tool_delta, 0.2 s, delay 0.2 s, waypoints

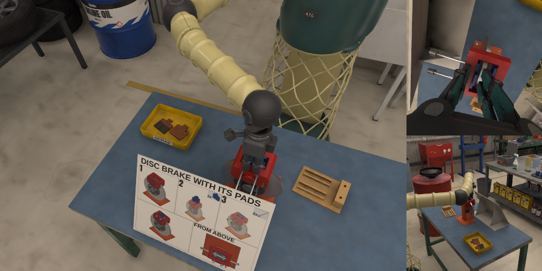R 104 721 432, 0 100 1, 40 -1 92, 25. Base. Camera 976, -5 80 59, 100 6 0

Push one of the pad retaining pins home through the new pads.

R501501483 B500500500
